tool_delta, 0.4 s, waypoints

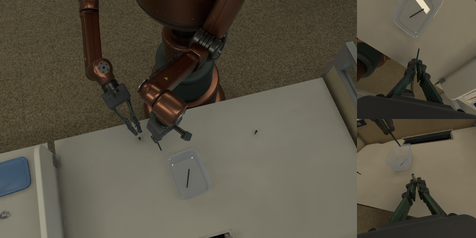R -183 1238 488, 47 56 -69, -83 0 -56, 7. L -89 1118 411, -21 98 4, -74 -13 -66, 4. Camera 1338, -1 92 39, 100 1 0

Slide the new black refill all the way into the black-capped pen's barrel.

R500500500500500500493 L429528500500449474496
